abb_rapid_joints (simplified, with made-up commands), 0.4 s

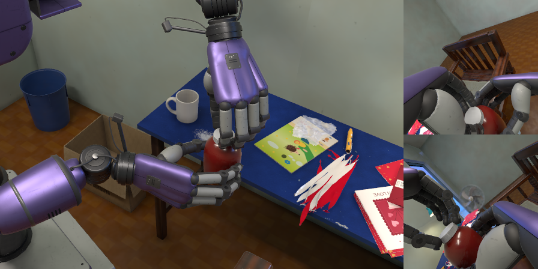R joints 45 -8 -83 82 -31 -38 156, 616 494 183, 7 98 -18, 100 -7 0, 96, tips 26 22 217, 36 144 219, 6 145 219, -22 142 213, -47 152 192. L joints 91 87 -86 128 79 -56 20, 615 497 279, 0 1 -100, -91 41 1, 47, tips 27 -45 217, 37 -118 219, 7 -118 219, -22 -113 213, -48 -116 191. Torso joints 414. Camera 1274 -189 1132, -54 50 -67, 66 75 3
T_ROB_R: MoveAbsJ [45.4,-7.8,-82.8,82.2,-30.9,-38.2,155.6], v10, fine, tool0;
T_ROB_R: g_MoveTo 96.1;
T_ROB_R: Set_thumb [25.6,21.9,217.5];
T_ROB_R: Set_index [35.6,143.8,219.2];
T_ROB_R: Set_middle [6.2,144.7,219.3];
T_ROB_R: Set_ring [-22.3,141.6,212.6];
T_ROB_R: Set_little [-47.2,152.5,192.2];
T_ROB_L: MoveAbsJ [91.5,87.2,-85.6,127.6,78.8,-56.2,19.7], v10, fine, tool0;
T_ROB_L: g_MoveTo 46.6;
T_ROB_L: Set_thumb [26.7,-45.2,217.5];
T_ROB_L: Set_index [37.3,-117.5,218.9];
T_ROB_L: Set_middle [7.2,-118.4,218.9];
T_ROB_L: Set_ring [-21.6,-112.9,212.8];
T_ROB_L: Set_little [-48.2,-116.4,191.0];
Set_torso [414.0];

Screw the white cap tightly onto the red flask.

T_ROB_R: MoveAbsJ [45.5,-7.7,-82.8,82.5,-31.1,-38.2,155.6], v20, fine, tool0;
T_ROB_R: g_MoveTo 81.7;
T_ROB_R: Set_thumb [29.4,60.9,211.4];
T_ROB_R: Set_index [35.7,123.2,217.2];
T_ROB_R: Set_middle [7.1,132.1,217.3];
T_ROB_R: Set_ring [-21.5,135.6,211.9];
T_ROB_R: Set_little [-47.9,155.2,191.2];
T_ROB_L: MoveAbsJ [89.7,85.5,-84.0,118.3,101.9,-56.0,-20.1], v100, fine, tool0;
T_ROB_L: g_MoveTo 31.6;
T_ROB_L: Set_thumb [28.1,-79.7,208.2];
T_ROB_L: Set_index [36.0,-97.8,213.4];
T_ROB_L: Set_middle [7.8,-105.3,214.7];
T_ROB_L: Set_little [-48.2,-116.7,190.9];
